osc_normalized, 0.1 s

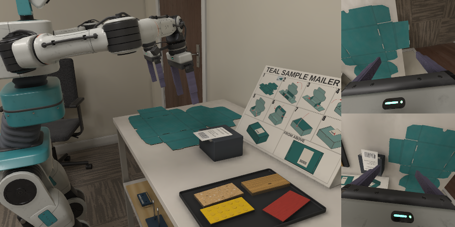R 568 -208 180, 18 0 -98, 2 100 0, 128. L 592 186 156, 18 0 -98, 2 100 0, 128. Base. Camera 146 -1130 462, 34 88 -33, 93 -37 -5

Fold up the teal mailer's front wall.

[0.068, 0.002, -0.084, 0.000, 0.000, 0.005, -0.37, 0.053, -0.002, -0.070, 0.000, 0.000, 0.000, -0.37, 0.000, 0.000, 0.000]
